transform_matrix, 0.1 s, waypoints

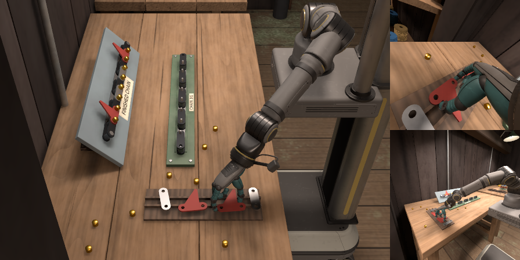R 361 542 25, -7 19 -98, 92 38 1, 38, tips 13 4 104, 13 73 105, 5 37 62. Base. Camera 448 1321 984, 0 -74 -67, -100 0 0
matrix: -0.374 0.924 -0.074 0.361 0.904 0.381 0.194 0.542 0.208 0.005 -0.978 0.025; gripper: 0.038; thumb: 0.013 0.004 0.104; index: 0.013 0.073 0.105; middle: 0.005 0.037 0.062
base: 0.000 0.000 0.000

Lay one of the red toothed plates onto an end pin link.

matrix: -0.372 0.925 -0.077 0.361 0.907 0.380 0.184 0.542 0.200 -0.001 -0.980 0.025; gripper: 0.022; thumb: 0.013 0.010 0.104; index: 0.013 0.066 0.105
base: 0.000 -0.001 0.000
